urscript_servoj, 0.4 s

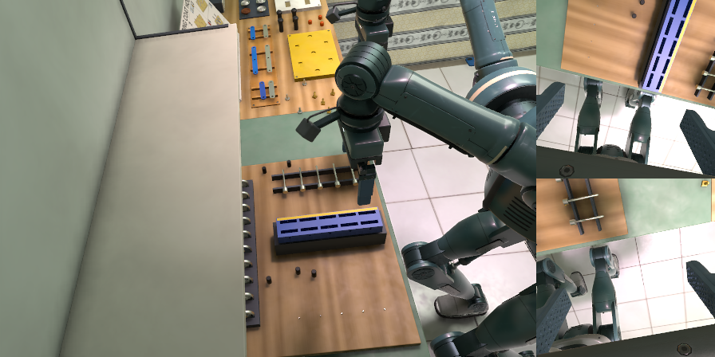R joints -7 130 34 99 -45 104 -151, 350 -331 325, 0 0 -100, 0 -100 0, 110. L joints 147 -3 -134 45 -22 107 -145, 466 43 393, 0 0 -100, 0 -100 0, 110. Torso joints 249. Base. Camera 598 512 969, 3 -64 -77, -99 9 -11
servoj([-0.1167, 2.2726, 0.6015, 1.7193, -0.7907, 1.8073, -2.6313]) # right
rq_move(0) # right
servoj([2.5617, -0.0553, -2.3410, 0.7841, -0.3879, 1.8741, -2.5333]) # left
rq_move(0) # left
set_torso([0.249])
set_base([0.000, 0.000, 0.0000])

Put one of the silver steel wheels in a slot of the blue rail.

servoj([-0.1143, 2.2738, 0.6027, 1.7217, -0.7893, 1.8077, -2.6286]) # right
servoj([2.5664, -0.0504, -2.3405, 0.7931, -0.3874, 1.8704, -2.5322]) # left
set_base([0.057, -0.038, -0.0204])
